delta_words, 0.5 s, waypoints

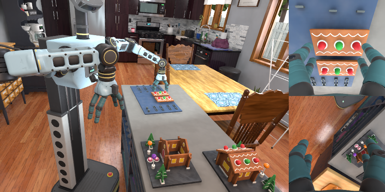R -117 363 598, 0 100 0, 60 0 80, 112, tips 19 -66 131, 19 66 131, -19 66 131, -19 -66 131. L 179 583 1370, 2 100 -9, 96 1 28, 100, tips 18 59 132, 19 -57 132, -19 -56 132, -19 56 132. Base. Camera 653, 3 43 90, 100 -8 0

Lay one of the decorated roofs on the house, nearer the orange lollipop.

R away 1 tipaway 0i500500500m500500500r500500500 L right 4 down 6 away 6 tipaway 5 tipleft 1 open 12t500507499i500491499m500490499r500510499 B500500500
